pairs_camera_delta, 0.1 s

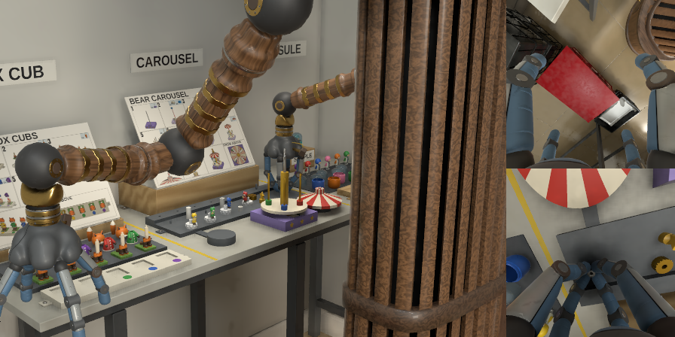R 102 62 2352, -1 97 26, -97 -7 22, 11, tips 0 -14 180, 15 0 180, 0 17 180, -15 0 180. L -373 268 1288, 0 97 25, 76 -16 63, 195, tips 0 110 179, 110 0 179, 0 -110 179, -110 0 179. Base. Camera 1487, 0 -97 -25

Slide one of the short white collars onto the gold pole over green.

R: position x=+0 y=+1 z=+0 grip=-11 thumb thumb_x=+0 thumb_y=+8 thumb_z=-5 index index_x=-11 index_y=+0 index_z=-7 middle middle_x=+0 middle_y=-12 middle_z=-7 ring ring_x=+11 ring_y=+0 ring_z=-7 | L: position x=+0 y=+0 z=+0 | base forward=+0 left=+0 turn_left=+0.0
